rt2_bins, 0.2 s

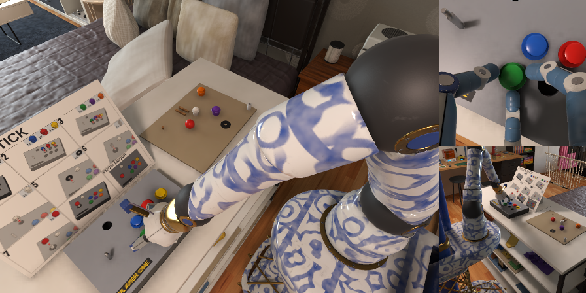R 457 293 888, 46 23 -86, -1 -96 -27, 32, tips 0 -26 146, 22 12 146, -19 11 145. Base. Camera 205 365 1505, 36 -50 -79, -80 -60 3

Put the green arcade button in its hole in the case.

0 127 127 131 128 128 128 189 128 127 128 129 129 128 127 128 128 128 128 128
